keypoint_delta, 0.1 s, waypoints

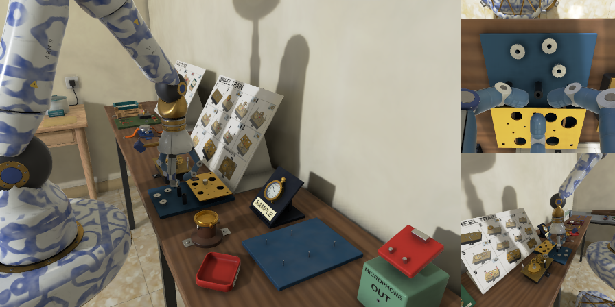R -143 389 742, 0 100 -1, 8 1 100, 24, tips 0 -20 133, 17 10 133, -18 10 133. Base. Camera 1303, 0 38 92, 100 1 0

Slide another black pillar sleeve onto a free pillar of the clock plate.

R501524500501500505499500496t500501500i499499499m500500500 B500500500
